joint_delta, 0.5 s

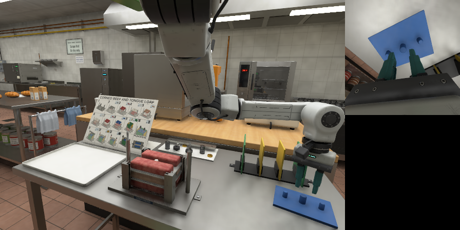R joints -22 53 87 86 -53 -90 -51, 740 -231 71, 0 0 -100, 21 98 0, 32. Torso joints 585. Base. Camera 86 -158 400, 81 55 -22, 57 -82 3

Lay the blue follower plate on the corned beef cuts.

R495485520471509539516500 T501 B500500500
